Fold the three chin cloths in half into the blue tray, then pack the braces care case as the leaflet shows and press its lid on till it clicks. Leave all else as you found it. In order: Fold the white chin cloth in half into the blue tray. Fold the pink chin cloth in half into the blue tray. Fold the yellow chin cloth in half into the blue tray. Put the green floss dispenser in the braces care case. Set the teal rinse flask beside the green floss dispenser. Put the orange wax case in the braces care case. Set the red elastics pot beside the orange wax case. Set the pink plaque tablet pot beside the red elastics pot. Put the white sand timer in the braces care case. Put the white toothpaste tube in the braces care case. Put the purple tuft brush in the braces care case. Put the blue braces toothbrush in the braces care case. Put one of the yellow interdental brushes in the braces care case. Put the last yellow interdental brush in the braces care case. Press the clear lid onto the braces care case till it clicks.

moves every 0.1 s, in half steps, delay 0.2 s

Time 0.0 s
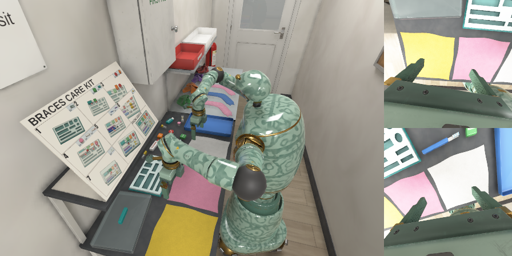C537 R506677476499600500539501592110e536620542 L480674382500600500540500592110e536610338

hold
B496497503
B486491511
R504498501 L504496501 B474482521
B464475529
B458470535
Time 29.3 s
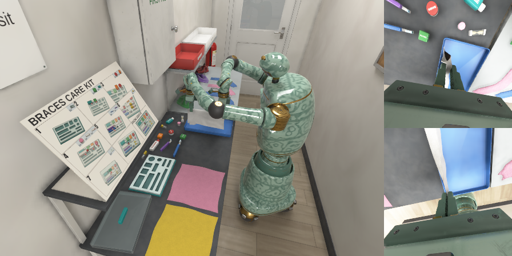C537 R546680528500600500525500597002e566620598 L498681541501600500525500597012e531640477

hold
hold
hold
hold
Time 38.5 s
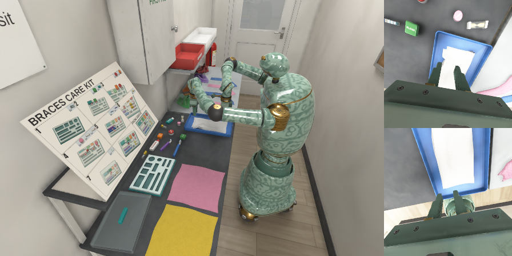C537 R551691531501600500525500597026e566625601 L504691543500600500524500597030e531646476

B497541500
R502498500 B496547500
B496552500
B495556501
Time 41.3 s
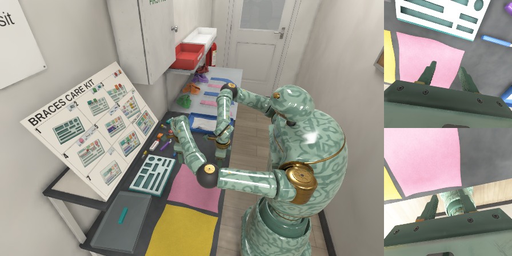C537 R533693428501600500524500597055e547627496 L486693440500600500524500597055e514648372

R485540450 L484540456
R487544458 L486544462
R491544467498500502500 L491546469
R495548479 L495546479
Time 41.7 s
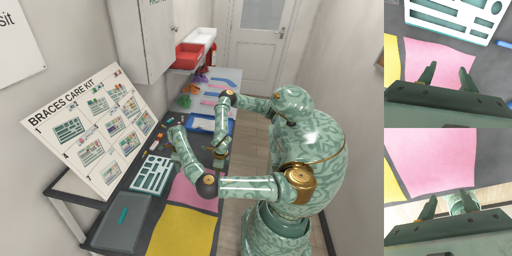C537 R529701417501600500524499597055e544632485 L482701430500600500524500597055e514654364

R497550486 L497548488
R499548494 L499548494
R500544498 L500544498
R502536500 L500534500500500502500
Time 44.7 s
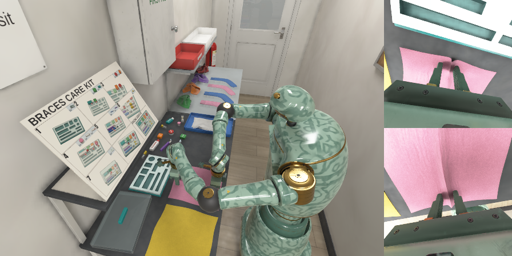C537 R528720412500600499524501597025e543644481 L481720426499600500524501597019e515665362

R502506502502500500492
L500508500500502500495
R500508502500500500496
L500506500500500500497
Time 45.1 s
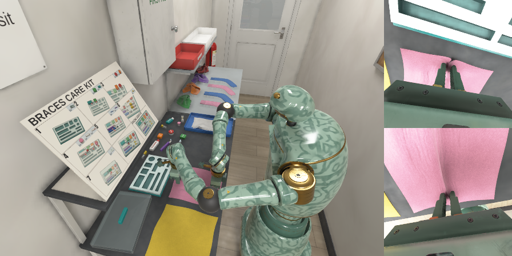C537 R528720412500600500524500597011e543644480 L481720426500600500524500597005e515665362

R500506502500500500497
L500508498
hold
hold
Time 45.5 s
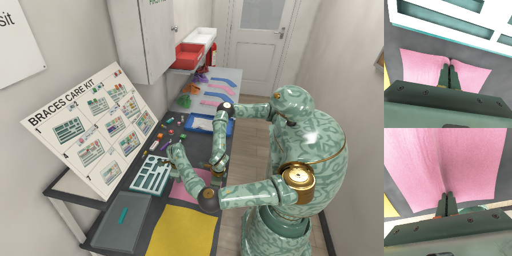C537 R528720413499600500525500597002e543644481 L481720427500600501524499597002e515665362

R502508500502500500497
hold
hold
R500506500
hold
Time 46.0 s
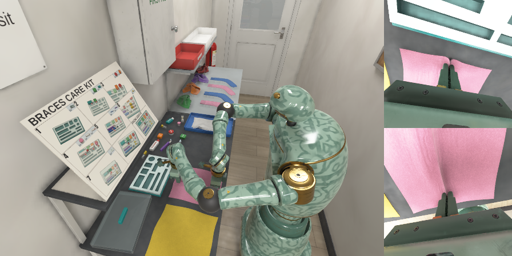C537 R528720413500600500525500597002e543644480 L481720427500600501524499597002e515665362

hold
hold
L500506498
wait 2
R502500498 L500500498
R500492498 L500492498
R500480500 L500480498
R502470500 L502470498
R502464502500498498500 L502464500
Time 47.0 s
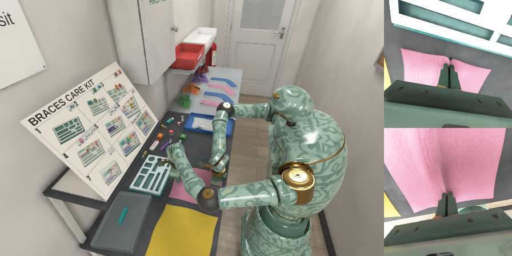C537 R528718413500600500524500597002e543642480 L481718426500600500524500597002e515664361

R502462500 L500462502
R500460500 L500460502
R500460502 L502460500
R502460502 L502460500498500498500
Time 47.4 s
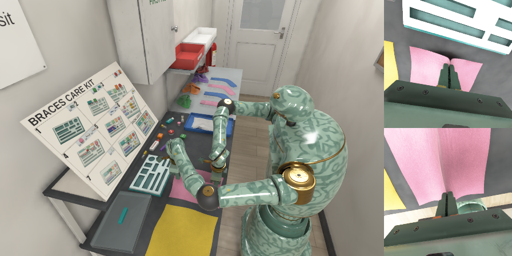C537 R528710413500600500524500597002e543637481 L481710426500600500524500597002e514659361

R502460500 L500460502
R500460502 L500460502500502500500
R501460504 L500460502
R503460505 L502460502
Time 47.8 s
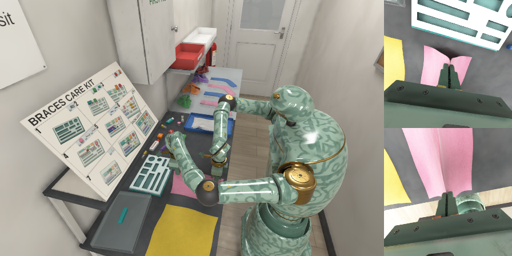C537 R528701413500600500524500597002e544632482 L481701426500600499524500597002e514653362

R504460507 L503462505
R504460507 L501462506
R502462510 L501462506
R503464512 L504462509
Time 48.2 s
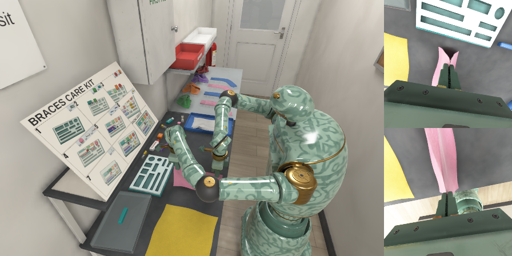C537 R528693414500600500524500597002e546626484 L481693427500600499524501597002e513648363

R505464515 L505464513
R506468517 L505466515
R506472519 L505470515
R505478515 L503478514
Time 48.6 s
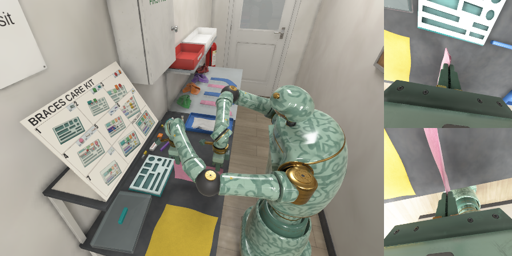C537 R529685418500600500524500597002e547622487 L482685430500600499524501597002e514643365

R502486510 L502484510
R501492506 L503492505
L502498502
hold
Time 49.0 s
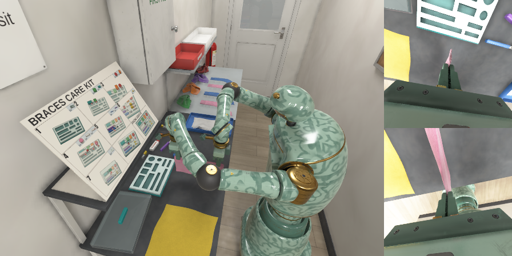C537 R530682420501600500524500597002e548619490 L482682432500600499524501597002e514640368

R502500500
hold
hold
hold
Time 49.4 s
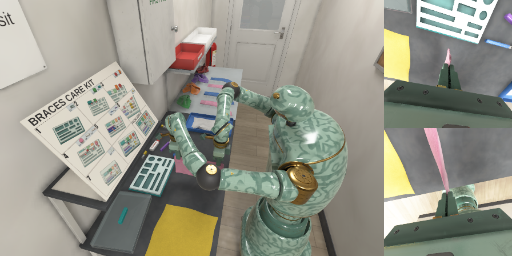C537 R530682420501600500524500597002e548619490 L482682432500600499524501597002e514640368

hold
B500498500
B501491500
B501482500
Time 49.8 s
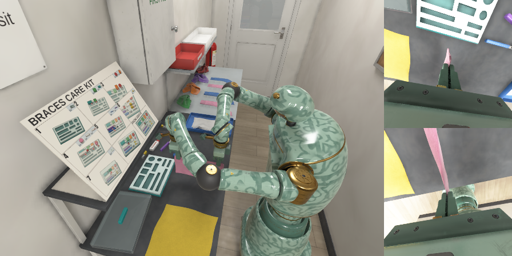C537 R530682420501600500524500597002e548619490 L482682432500600499524501597002e514640368

B502473500
B503464500
B504455500
B504448500
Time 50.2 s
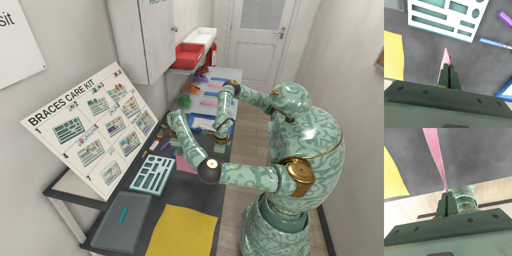C537 R532682431501600500524500597002e550619501 L484682443500600500524500597002e516640379

B504443500
B504438500
B505434500
B505432500
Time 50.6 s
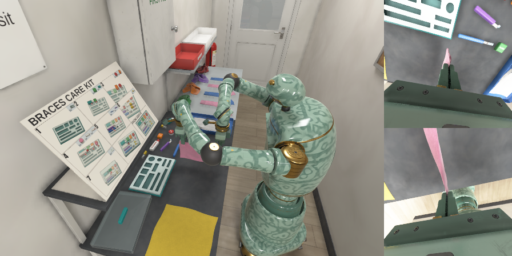C537 R536682455501600500524500597002e554619525 L488682467500600500524500597002e520640403

B505431500
B506432500
B506434501
B505436500
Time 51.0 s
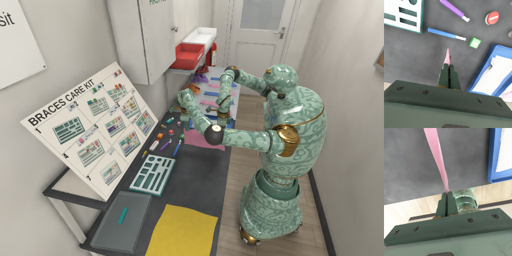C537 R541682485501600500524500597002e559619555 L493682497500600499524501597002e525640432

B504441500
B504447500
B503454500
B503461500
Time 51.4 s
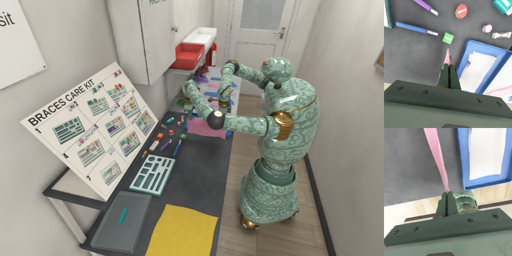C537 R545682511501600500524500597002e564619580 L497682522500600499524501597002e529640458

L502498498 B502469500
B502478500
B501488500
hold
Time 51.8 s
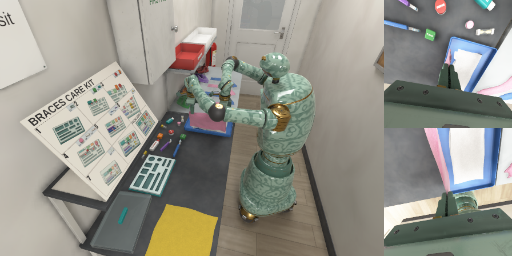C537 R547682525501600500523500597002e566619594 L500682536500600499524501597002e532640472

hold
hold
hold
hold
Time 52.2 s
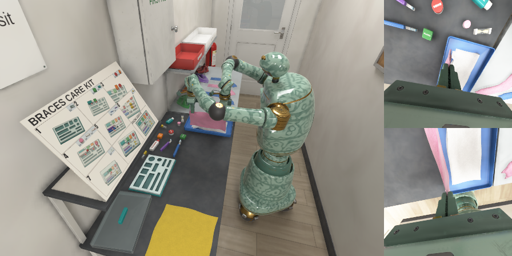C537 R547682525501600500523500597002e566619595 L500682537500600499524501597002e532640472

hold
hold
hold
hold
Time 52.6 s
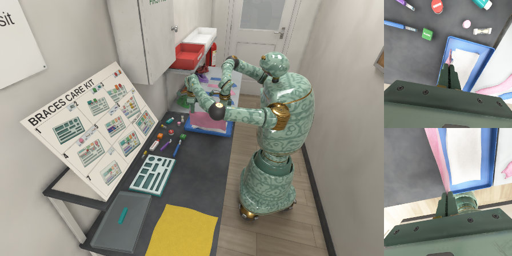C537 R547682525501600500523500597002e566619595 L500682537500600499524501597002e532640473

hold
hold
hold
hold
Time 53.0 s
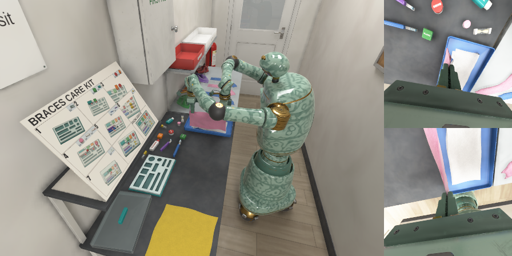C537 R547682525501600500523500597002e566619595 L500682537500600499524501597002e532640473

hold
hold
hold
hold
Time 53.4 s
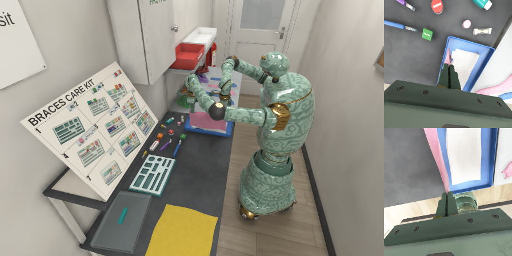C537 R547682525501600500523500597002e566619595 L500682537500600499524501597002e532640473

hold
hold
hold
hold
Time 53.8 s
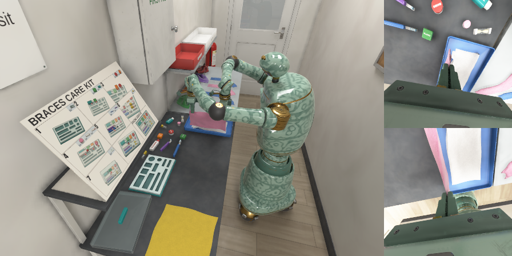C537 R547682525501600500523500597002e566619595 L500682537500600499524501597002e532640473

hold
hold
hold
hold
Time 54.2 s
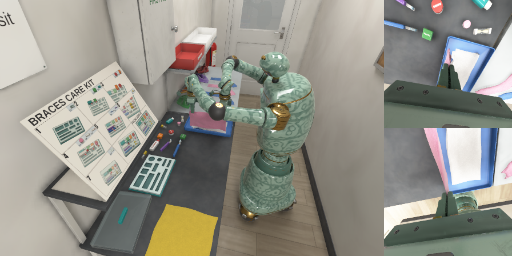C537 R547682525501600500523500597002e566619595 L500682537500600499524501597002e532640473

hold
hold
R505504503 L505502503
R508508507 L508508508
R511514512 L511514512
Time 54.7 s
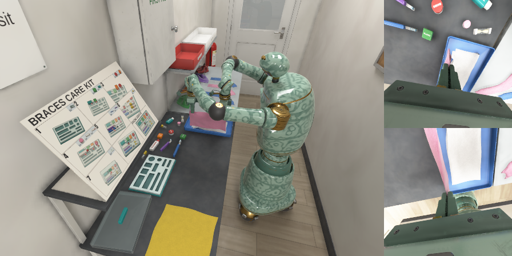C537 R548682525501600500523500597002e566620595 L500682537500600499524501597002e532640473

R511518514 L511518514
R512524516 L510524516
R510528516498502500500 L508528519
R507530515 L505530515498500500500
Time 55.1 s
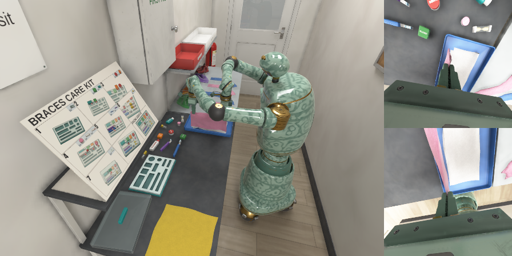C537 R550686528500600500523500597002e566622598 L502686540500600499524501597002e532643474

R505530515496500501500 L505530515
R506528517 L505528515497500503500
R506526519496500501500 L506526519495500503500
R507522523494500501500 L507522523494500501500
